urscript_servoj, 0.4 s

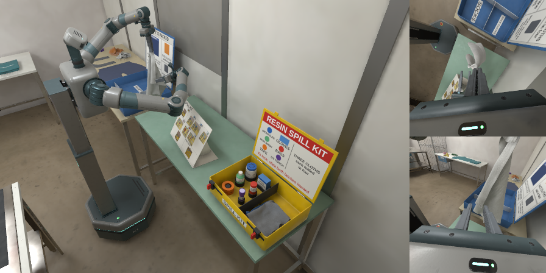R joints 71 34 -69 94 -49 64 -64, 564 19 1206, -32 86 -41, 94 35 0, 34. L joints 115 29 -82 91 -68 106 -169, 589 127 1394, 3 -3 -100, 83 55 1, 3. Torso joints 855. Base. Camera -177 -1665 2094, 43 65 -63, 81 -58 -4
servoj([1.2392, 0.6001, -1.2012, 1.6374, -0.8534, 1.1219, -1.1163]) # right
rq_move(187) # right
servoj([2.0029, 0.4999, -1.4397, 1.5857, -1.1902, 1.8415, -2.9562]) # left
rq_move(249) # left
set_torso([0.855])
set_base([0.000, 0.000, 0.0000])

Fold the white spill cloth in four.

servoj([1.2335, 0.5013, -1.2007, 1.4951, -0.8145, 1.2582, -1.2326]) # right
servoj([2.0027, 0.4997, -1.4398, 1.5847, -1.1903, 1.8418, -2.9573]) # left
rq_move(243) # left
set_base([0.000, 0.000, 0.0001])
